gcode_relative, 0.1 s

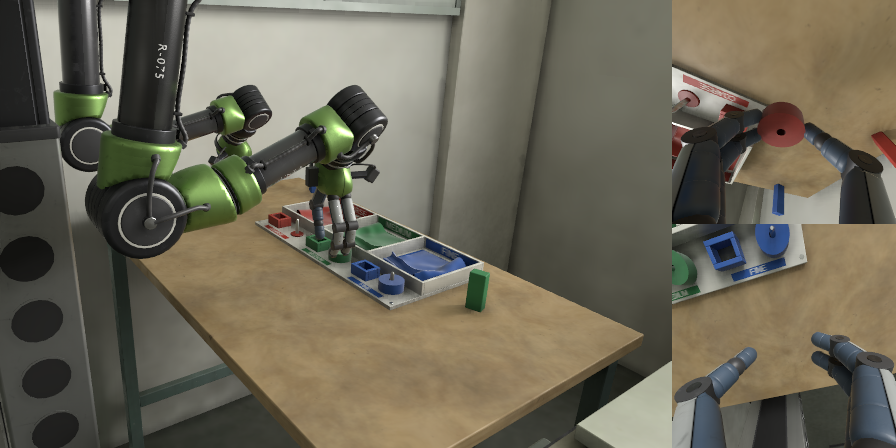R 340 -158 137, 0 0 -100, -17 -99 0, 60, tips 0 -39 145, 12 38 147, -12 38 146. L 401 294 88, 20 9 -98, -38 93 1, 41, tips 0 28 145, 12 -31 146, -12 -30 146. Base. Camera -203 -893 513, 56 75 -35, 81 -59 4

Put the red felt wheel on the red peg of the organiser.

T1 G91 G1 X0.3 Y-0.2 Z-0.2 A0.0 B0.0 C0.0 S60.2
T2 G91 G1 X12.7 Y-22.9 Z0.8 A0.2 B-0.4 C-3.9 S26.6
